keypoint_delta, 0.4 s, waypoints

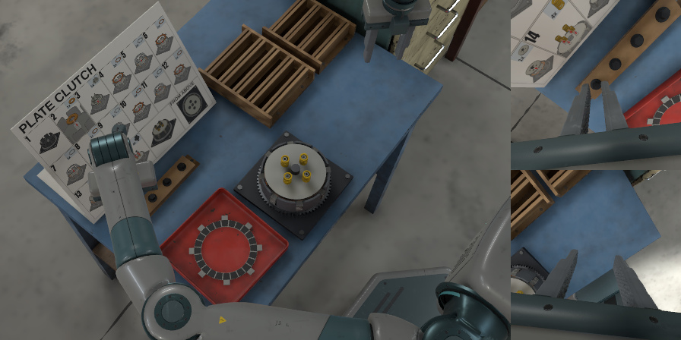R 287 1162 861, 0 100 0, 99 0 11, 60. L -261 1307 549, 1 100 0, 98 -1 21, 19. Camera 2140, 0 90 44, 100 0 0

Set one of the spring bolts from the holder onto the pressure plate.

R500500500501500500501500500 L502517501497501501497501501
